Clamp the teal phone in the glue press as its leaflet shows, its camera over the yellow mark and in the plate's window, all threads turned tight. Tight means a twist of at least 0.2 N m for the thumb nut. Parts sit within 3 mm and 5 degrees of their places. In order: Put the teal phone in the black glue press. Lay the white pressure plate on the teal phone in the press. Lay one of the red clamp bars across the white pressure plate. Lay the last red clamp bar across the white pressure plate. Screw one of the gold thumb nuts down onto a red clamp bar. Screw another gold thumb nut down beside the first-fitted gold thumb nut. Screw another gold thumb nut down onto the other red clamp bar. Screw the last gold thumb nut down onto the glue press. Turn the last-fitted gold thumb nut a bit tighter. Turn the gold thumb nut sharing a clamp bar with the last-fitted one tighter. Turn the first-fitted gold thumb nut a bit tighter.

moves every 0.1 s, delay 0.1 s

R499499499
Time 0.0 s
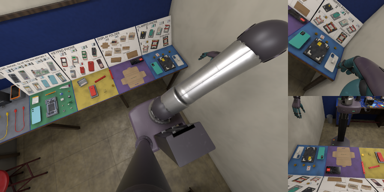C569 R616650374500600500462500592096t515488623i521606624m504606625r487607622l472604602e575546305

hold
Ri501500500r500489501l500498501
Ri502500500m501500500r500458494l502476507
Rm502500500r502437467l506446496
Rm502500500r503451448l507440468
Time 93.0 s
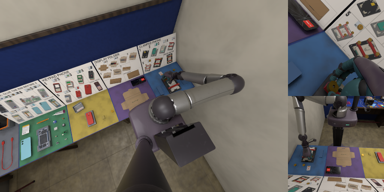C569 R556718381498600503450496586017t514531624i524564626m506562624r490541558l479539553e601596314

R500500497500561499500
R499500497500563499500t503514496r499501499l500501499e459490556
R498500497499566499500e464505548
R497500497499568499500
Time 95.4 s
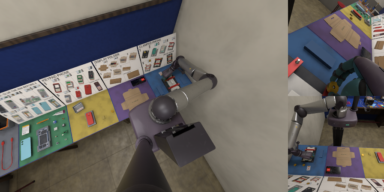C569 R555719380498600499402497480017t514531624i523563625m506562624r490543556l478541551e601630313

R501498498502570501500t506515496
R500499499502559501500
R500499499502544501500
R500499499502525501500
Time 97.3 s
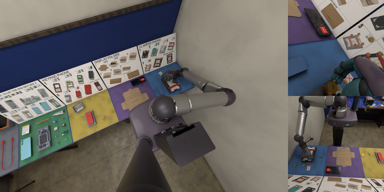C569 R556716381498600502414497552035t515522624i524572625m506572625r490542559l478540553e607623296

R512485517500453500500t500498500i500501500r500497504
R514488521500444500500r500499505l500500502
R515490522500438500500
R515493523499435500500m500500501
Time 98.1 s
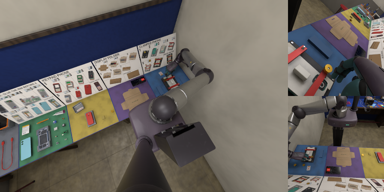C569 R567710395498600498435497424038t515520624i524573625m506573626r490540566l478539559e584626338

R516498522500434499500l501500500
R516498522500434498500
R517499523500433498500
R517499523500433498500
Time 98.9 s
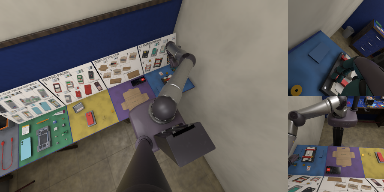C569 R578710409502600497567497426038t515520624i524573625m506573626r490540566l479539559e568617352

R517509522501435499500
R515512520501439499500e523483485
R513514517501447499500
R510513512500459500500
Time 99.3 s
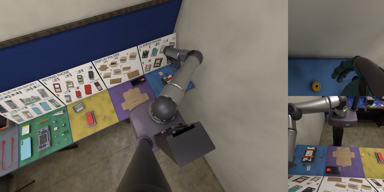C569 R584713417504600499599496489038t515520624i524573625m506573626r490540566l479539559e575610348

R506510508501471500500
R503505504501484500500
hold
hold
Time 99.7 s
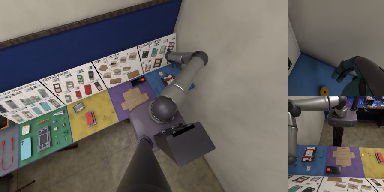C569 R586717420504600501598496522038t515520624i524573625m506573626r490540566l479539559e577609346

hold
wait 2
R500500498
hold
hold
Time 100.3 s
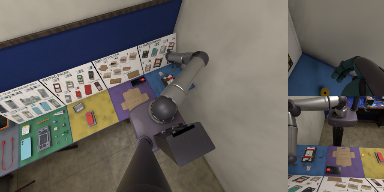C569 R586717420504600501597496522038t515520624i524573625m506573626r490540566l479539559e578609346

R499502498
R499505497500499500500
R499511497
R499515497500499501500
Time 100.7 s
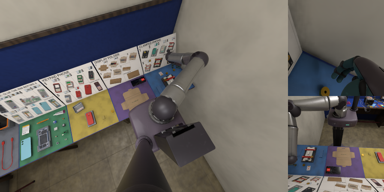C569 R586720419504600501597496523038t515520624i524573625m506573626r490540566l479539559e578610346

R499519497
R499520497
R500519497
R500515498t500505501i500494500m500493500
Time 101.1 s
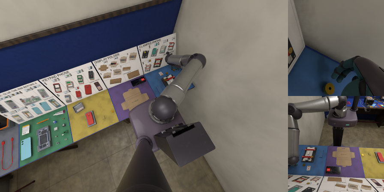C569 R586726419503600501597497523037t515520624i524573625m506573626r490540566l479539559e577615347

R500511498t500511501i500488500m500487500
R499507499t500511500i500488500
Rt500505500i500495500
Rt500502499m500498499
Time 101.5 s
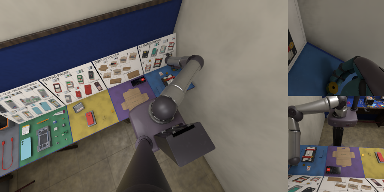C569 R586729419503600501597497523019t515528625i524563626m506562626r490540566l479539559e576617347

R499501499500499500500t501509497i499496498m500496498r500500498l500500499
Rt502516495i499492497m500493496r500500497l500500497
Rt502517495i499491497m500492497r500500497l501500497
Rr500500497
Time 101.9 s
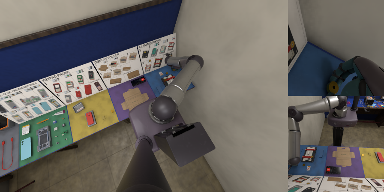C569 R586729419503600501597497524017t515530624i524563625m506561625r490540563l479539557e576618347

Rr500500497l501501498
Rr500500497l500500498
R500498499r500500497l500500498
R500494499r500501497l500500498
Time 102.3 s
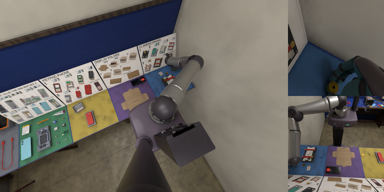C569 R586729419503600501597497524017t515530624i524563625m507560625r490540560l479539554e576618347

R500487498500498500500
R499478495500493500500t502511497i498494498m499495498r500501498l500501498
R499470491500483500500r500501498
R498465485500471500500e526458477
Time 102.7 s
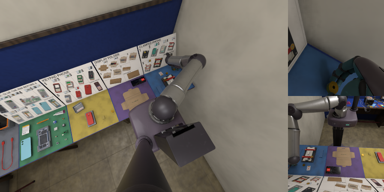C569 R585723418503600501595497531017t515529624i523563625m506560625r490541557l478540552e579611345

R497466479500459500500r499501499l500501499e531452467
R495470473500449500500t502512497i499493498r499501499e534453458
R494477470500442500500t502514496i499492498m500494497r500501499e534461453
R493483468500439500500t502516495i499491497r500501499e532470451
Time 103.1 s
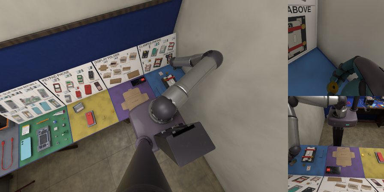C569 R584713411503600502566496575017t515530624i523563625m506560625r490542556l478541551e589596333

R493490467500437501500t501517495m500493497e531483450
R493494467500437501500
R494499467500438501500
R495503469500439501500
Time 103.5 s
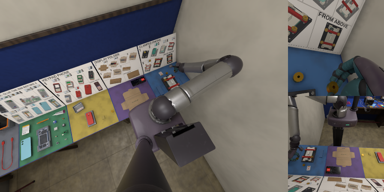C569 R581711400500600503490497599016t515530624i524563625m506560625r490543556l478541551e598591318

R496507472500446501500
R497509477500455501500
R497509483500467501500
R498508490500479500500
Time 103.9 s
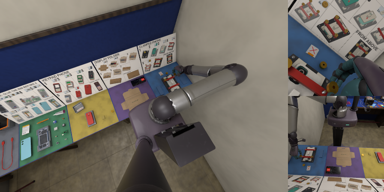C569 R580713393498600503446497584016t515530624i524563625m506560625r490543556l478541551e602596312

R499505495500489500500
hold
hold
hold
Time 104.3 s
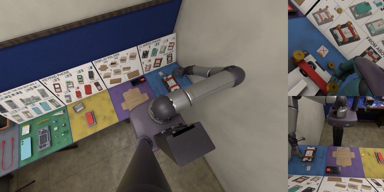C569 R580715392498600502438497578016t515530624i524563625m506560625r490543556l478541551e602598312

R499500499
hold
R499500499
R499500499
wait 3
R499500501
R500500502
hold
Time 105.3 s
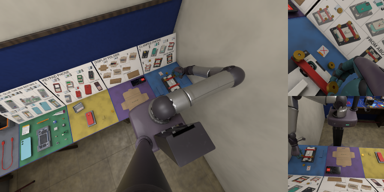C569 R580715392498600502438497578016t515530624i524563625m506560625r490543556l478541551e602599313

R500499502
R500500501
R500502500
R499504499
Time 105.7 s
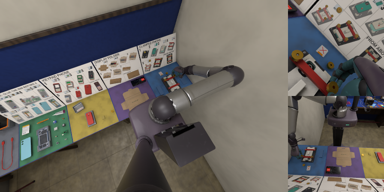C569 R580715393498600502438497578016t515530624i524563625m506560625r490543556l478541551e602599313

R499504499
hold
hold
hold
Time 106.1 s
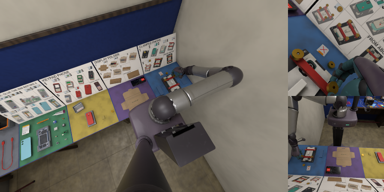C569 R580717392498600502438497578016t515530624i524563625m506560625r490543556l478541551e602600313

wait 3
R500498500
hold
hold
R500499499i499491497m500494498
hold
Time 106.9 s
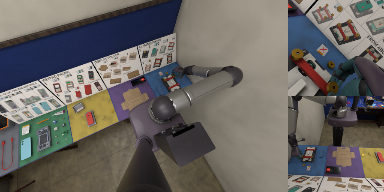C569 R580716393498600502438497578017t515530624i524563625m506560625r490543556l478541551e602600313

hold
R499501499
R499502498501500500500
R499503498
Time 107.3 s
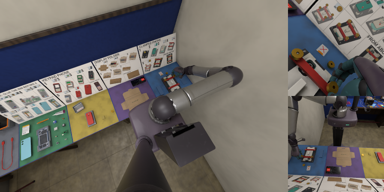C569 R580717392498600503438497578016t514530624i524563625m506560625r490543556l478541551e602600313

R499503497501502500500
R499502497500512500500
R500501496500526500500
R499499496500544500500t504516495m500493497
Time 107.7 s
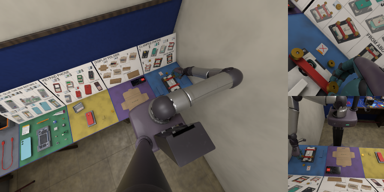C569 R580718392498600503447496585016t514530624i524563625m506561626r490543556l478541551e603600311

R499499495500559500500
R498499496500569500500e503507494
R497499496500573500500e501519503
R496499497499574500500e497530514
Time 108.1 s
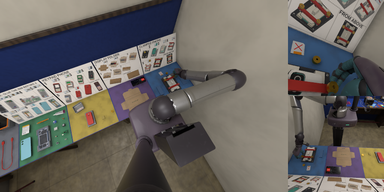C569 R580718392500600504518496598016t514530624i524563625m507561626r490543556l478541551e604602309

R496499498499574500500e490536528
R495500498499574500500e484540536
R495500499499574499500e477541543
R496500500499574499500e473541543
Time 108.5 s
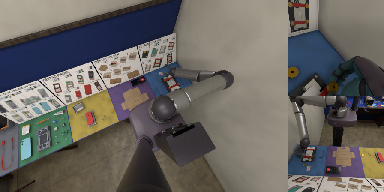C569 R580718392502600502586497551016t514530624i524563625m507561626r490543556l478541551e600614318

R496499500499574499500e469541542
R497499501499574500500e468540537
R498500501499574500500t505515495i498490497
R498500500499574500500
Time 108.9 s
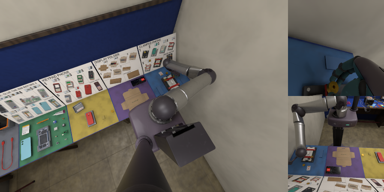C569 R580718392503600499595497468017t514530624i524563625m507561626r490543556l478541551e591627331

R499500500499574500500e468514532
R500500501499574500500e470508528
R500499501500574499500e474503525
R501499502500574499500
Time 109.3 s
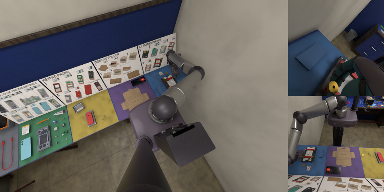C569 R580718392501600496538496408016t515530624i524563625m507560625r490543556l478541551e581632340

R501499501501572500500
R502499501501562500500
R502499500501547500500t503512497i498492498m499494498
R502499500500519500500t501504499i499497499m500498499
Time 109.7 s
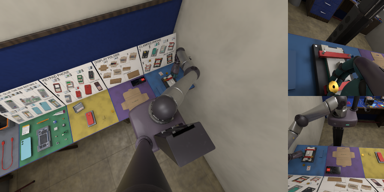C569 R580718392499600497466496406017t515530624i524563625m506561625r490543556l478541551e579636340

R501499500500492500500t500499500i500501500m500501500
R500499499500464500500t500497500i500503500m501503500
R499499499500446500500t500495500i500504500m500505500
R499499498500435500500t500490500i500509499m500513499r500500503l500500503
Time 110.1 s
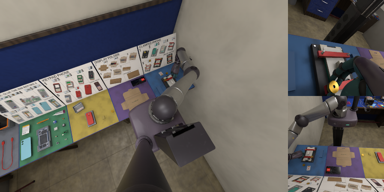C569 R580718392500600496501496400026t515526624i524568625m507566626r490543556l478541551e578634341

R498499498500432500500t500493501i500508500m500513499r500499503l500499503
R498499497500431500500i500505500m500507500r500498507l501498506
R498499497500431500500i500501500m499500500r500499503l501499504e520473488
R498499497500431500500m500498500r500500502l500500503
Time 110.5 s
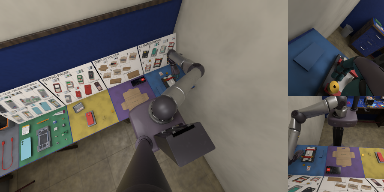C569 R580718392502600497566497425040t515520625i524574625m506576625r490541562l479540557e583625339

R498499497500432500500m500498500r500500502l500500502
R498499497500432500500
R498499497500432500500r500500502e522465477
R499499497500431500500r500500502l501500501
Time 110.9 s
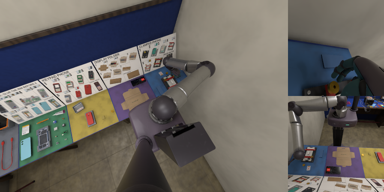C569 R580718392504600500600497506039t515520625i524574625m506574625r490541564l478540559e590614333

R499499497500431500500e523467468
R500499497501431500500l500499501
R500499497501432500500r500499501e522471461
R501498497501432501500
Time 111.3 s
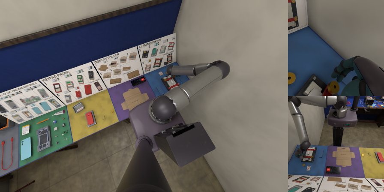C569 R580718392503600502572496569039t515520625i524574625m506574625r490541566l478539560e598603323

R502498497500432501500e518481461
R502498498500431501500
R503499499500431501500
R503499500501431501500
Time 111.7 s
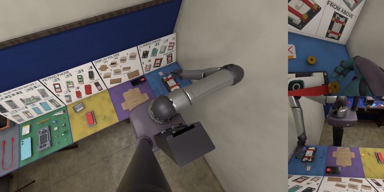C569 R580718392500600503500497600039t515520625i524574625m506574625r490540566l478539560e602597312

R503500500501434501500t500507499i500495500m500494500
R503499501501443501500t500513499i500489500m500488500
R502499502501456500500t500512500i500489500m500488500
R501499503501473500500t500507500i500492500m500496500
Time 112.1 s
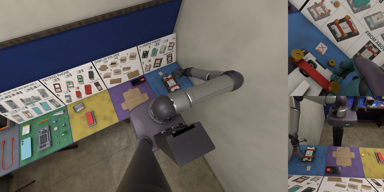C569 R580718392498600503435497576020t515530624i524565625m506566626r490540566l478539560e604605310

Rt500500499i499502499m500499498r500500499l501500499
Rt500507497i499501499m500497498r500500497l501501498
Rt500508497i499500499m500497498l501501497
Rt499504498i500499500m500498499r500500497
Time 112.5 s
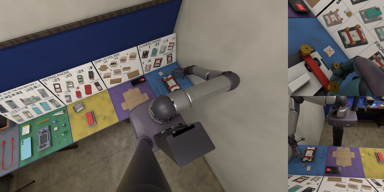C569 R580718392498600503427496568019t516531624i523565625m507565625r490540563l479540557e604607311

Rt499508498i499496500m500495499r500500497l501500498
R500498500500506500500t499511497i499495499m499494498r500500497l500500498
R500498499500517500500t499513497i499495499m499493498r500500497l500500498
R501498498500534500500t500515496i500495499r500500497l500500498
R501499498500550500500r500501497l500501498
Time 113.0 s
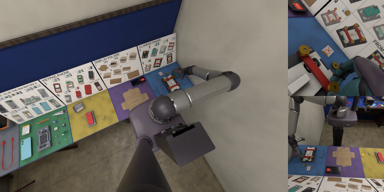C569 R580718392498600503435496576018t515531624i523563625m506564625r490540560l479540555e604604309

R501499498500562500500t499509497i500497499m500495498l500501498
R499499498500568500500l500501498e491482516
R499499498500570499500t500511497i499495499m500494498r500501499
R499499498500570499500t501514496i499495499m500493498l500501499e485501532
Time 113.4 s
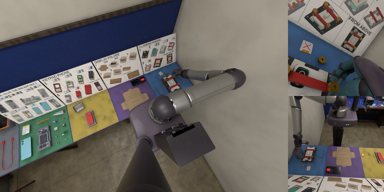C569 R580718392499600504500496600018t514531624i524563625m506564625r490541557l478541552e602598312

R498499498499570499500i499495498r499501499l500501499e482511538
R497499498499570499500t502516495i498493498m500491497r499501499e481521539
R497499499499570499500r500501499
R498499499499570499500r500501499e479532539
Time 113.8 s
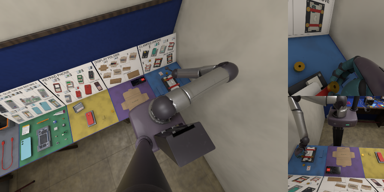C569 R580718392502600503573497569017t514532624i524563625m506564625r490542556l478542551e597603324

R498499500499570499500
R498499500499570500500e476538531
R499499500499570500500
R499499499499570500500
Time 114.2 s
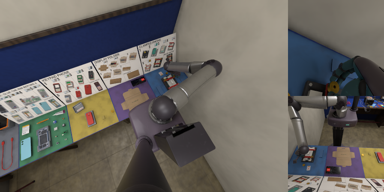C569 R580718392503600500600497494017t514532624i524563625m506564625r490543556l478542551e589615335

R500499499499570500500e478537518
R500499499499570500500
R500499499500569500500
R500499499500569500500
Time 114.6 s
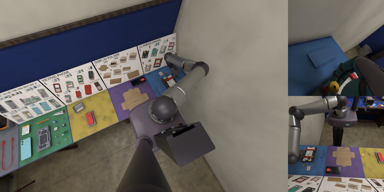C569 R580718392502600497563496422017t515531624i524563625m506563625r490543556l478542551e582626340

R501499499500569500500i499492497m500493497
R501499499500569500500
R501499499500563500500
R500499499501553500500
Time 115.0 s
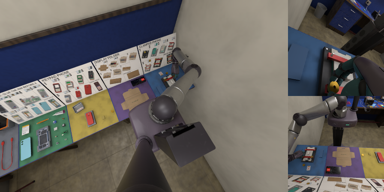C569 R580718392500600496478496402017t514531624i524563625m506564625r490543556l478542551e578634341

R500499499501531500500t501508498i499496499m500496499
R500499499501503500500t501500500i499500500m500499500
R499499499500475500500t500498500i500502500m500502500
R498499499500453500500t500496500i500504500m500504500
